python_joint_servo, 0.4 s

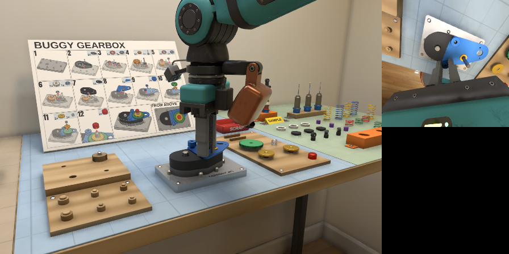R joints 0 -18 126 0 72 167, 457 1 864, 0 0 -100, 22 -97 0, 16. Camera 132 411 1044, 64 -73 -26, -75 -66 0
arm.servo_j([-0.003, -0.313, 2.206, -0.001, 1.249, 2.919])
arm.gripper.move(0.016)

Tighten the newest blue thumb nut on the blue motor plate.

arm.servo_j([-0.001, -0.313, 2.204, -0.002, 1.252, 2.001])
arm.gripper.move(0.031)
